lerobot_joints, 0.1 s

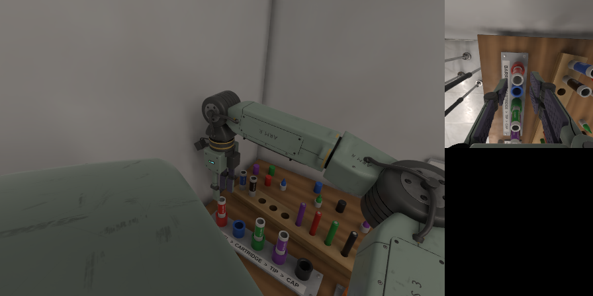R joints -20 107 -82 94 -73 97 -1, 408 486 944, 0 0 -100, 89 45 0, 38. Torso joints 611. Base. Camera 197 80 1364, 39 76 -52, 89 -46 0
{"j1.pos": -20.3, "j2.pos": 106.6, "j3.pos": -81.9, "j4.pos": 93.8, "j5.pos": -72.7, "j6.pos": 96.6, "j7.pos": -0.5, "grip.pos": 32, "t1.pos": 611.4, "forward.pos": 0.0, "left.pos": 0.0, "turn_left.pos": 0.0}

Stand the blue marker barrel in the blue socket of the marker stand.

{"j1.pos": -20.4, "j2.pos": 106.5, "j3.pos": -81.2, "j4.pos": 88.0, "j5.pos": -73.3, "j6.pos": 96.7, "j7.pos": -5.8, "grip.pos": 32, "t1.pos": 611.2, "forward.pos": 0.0, "left.pos": -0.1, "turn_left.pos": 0.0}
